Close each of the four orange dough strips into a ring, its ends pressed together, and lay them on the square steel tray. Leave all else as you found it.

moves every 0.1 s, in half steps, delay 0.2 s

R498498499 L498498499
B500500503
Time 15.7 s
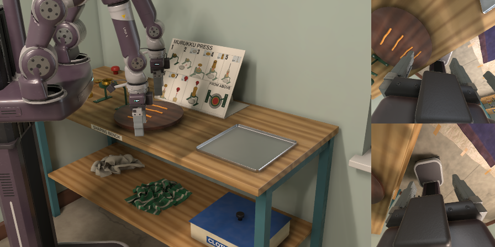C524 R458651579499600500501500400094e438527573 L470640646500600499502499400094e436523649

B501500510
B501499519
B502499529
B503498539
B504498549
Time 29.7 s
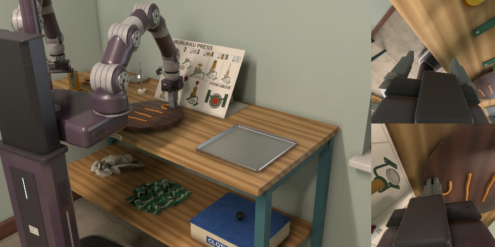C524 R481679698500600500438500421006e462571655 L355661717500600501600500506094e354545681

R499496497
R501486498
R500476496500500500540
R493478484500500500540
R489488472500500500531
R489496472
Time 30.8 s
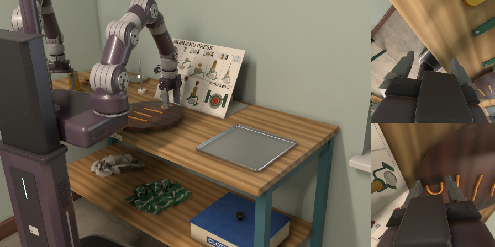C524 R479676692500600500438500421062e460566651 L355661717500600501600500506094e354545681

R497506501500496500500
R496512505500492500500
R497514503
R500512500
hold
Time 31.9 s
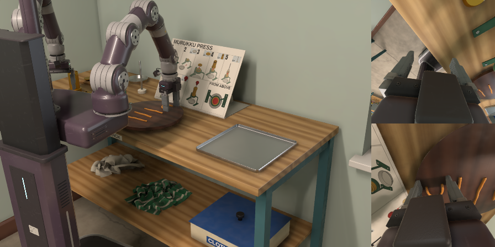C524 R478679693500600500441500419062e460568653 L355661717500600501600500506094e354545681

hold
hold
R501498498
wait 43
R501498498500500500490
R501498498500500500490
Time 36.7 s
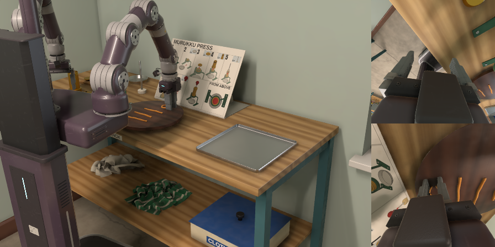C524 R478679693500600500442500419023e460568653 L355661717500600501600500506094e354545681

R501500498500500500491
hold
R499498497
R499498497500500500497
hold
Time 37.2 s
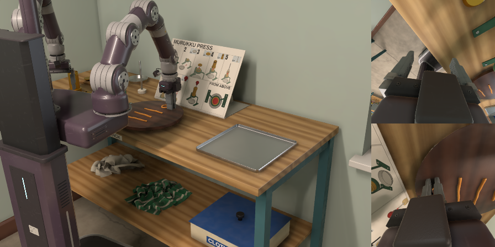C524 R478679693500600500442500419009e460568653 L355661717500600501600500506094e354545681

R501498498500500500506
hold
hold
hold
hold
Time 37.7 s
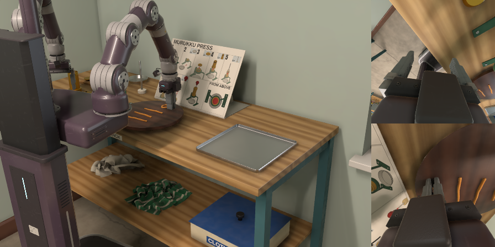C524 R478679693500600500442500419008e460568653 L355661717500600501600500506094e354545681

hold
R499484497499502497505
R496470499495502492500
R485468501489500483500
R471478502481500476500
R462492505478500472500
R464504505480500473500
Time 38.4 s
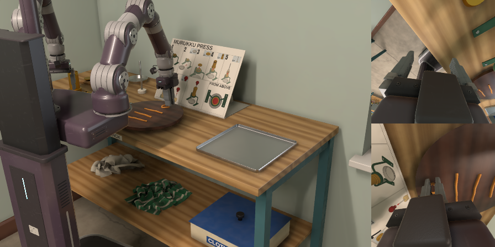C524 R476674693508599494442500419013e457566652 L355661717500600501600500506094e354545681

R478516502486500480500
R492522499494500489500
R499520497
R501514498
R501508498500500500500
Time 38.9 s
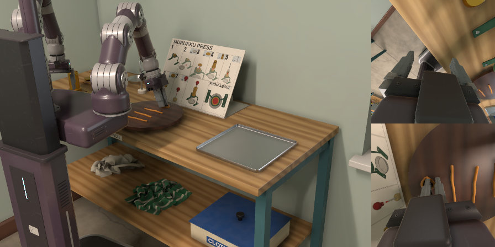C524 R470677695526595482442500419013e447571659 L355661717500600501600500506094e354545681

hold
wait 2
R501498498
R501496498
hold
hold
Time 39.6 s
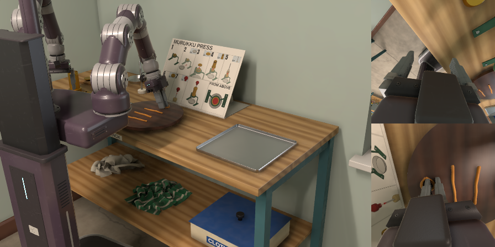C524 R470678695526595482442500419013e447572660 L355661717500600501600500506094e354545681

R500498496500500500494
hold
R501500498
hold
R501498498
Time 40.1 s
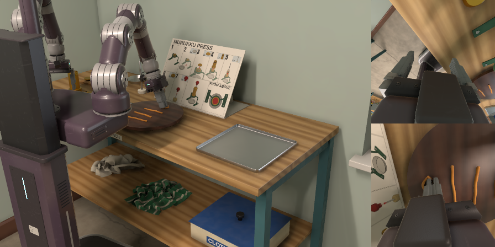C524 R470678694526595482442500419004e447572660 L355661717500600501600500506094e354545681

R501494498
R501488498502500501500
R502482501
R504476501501500503500
R507470505
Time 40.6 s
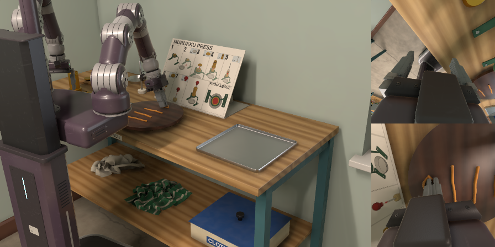C524 R471677695526595482442500419004e447571659 L355661717500600501600500506094e354545681

R510464508
R509460510502500501500
R509460510501500503500
R506466507501500503500
R505474504
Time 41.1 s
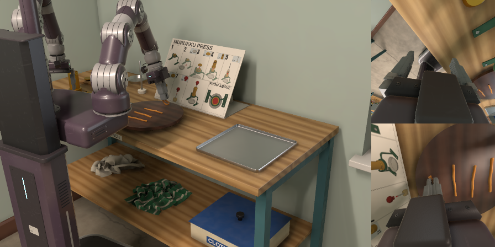C524 R472669697524596483442500419004e447567657 L355661717500600501600500506094e354545681

R502484501502500501500
hold
hold
hold
hold
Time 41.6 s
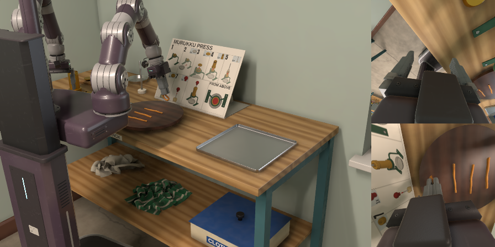C524 R473664698523596484442500419004e448565655 L355661717500600501600500506094e354545681

hold
hold
hold
hold
hold
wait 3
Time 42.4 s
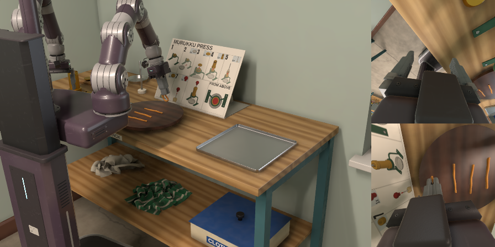C524 R473664698523596484442500419004e448565655 L355661717500600501600500506094e354545681

R508496490500502500500
R514494480500504500500
R526490465500508500500
R541484449500512500500
R557482430500516500500
R568482413498520499500
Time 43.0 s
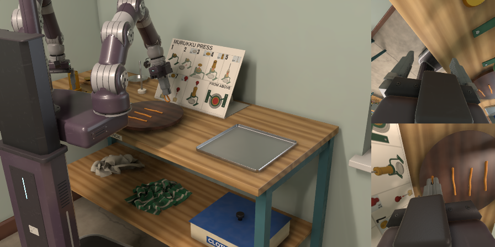C524 R476663695523596483439500421004e449563653 L355661717500600501600500506094e354545681

R578484403498526499500
R583486397498528499500
R584488393499530497500
R581490394499532497500
R583492397498532499500
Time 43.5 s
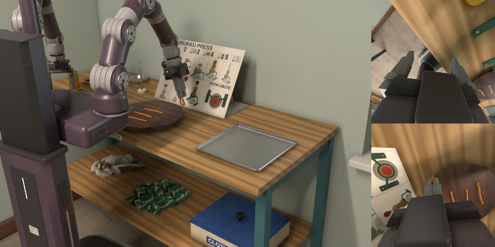C524 R494660673519596479425500434004e460556642 L355661717500600501600500506094e354545681

R585494396498532499500
R583498395496532499500
R583502395497532497500
R583504397497530497500
R583508397498528499500
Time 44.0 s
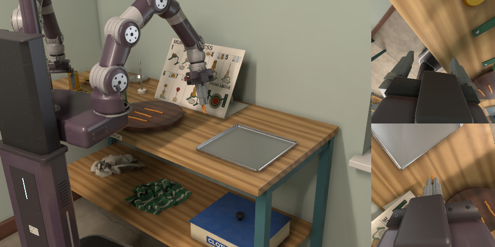C524 R515658647512596474409500458004e472554629 L355661717500600501600500506094e354545681

R583512397498528499500
R583516397497526497500
R579522402497524497500
R571526410499520497500
R558528426498516499500
